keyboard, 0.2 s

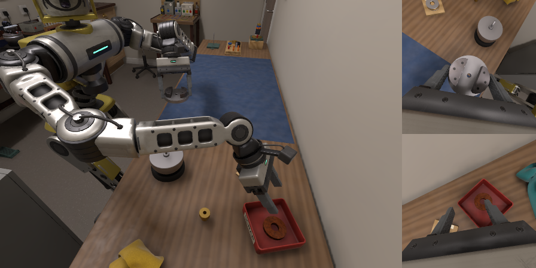R 186 420 261, 54 80 -24, -40 -1 -92, 70. L -83 343 617, 10 86 -50, -98 0 -20, 86. Base. Camera 502, 1 65 76, 100 -1 0

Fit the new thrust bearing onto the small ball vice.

R> a4 r7 w49 q11 j3 z4 L> x10
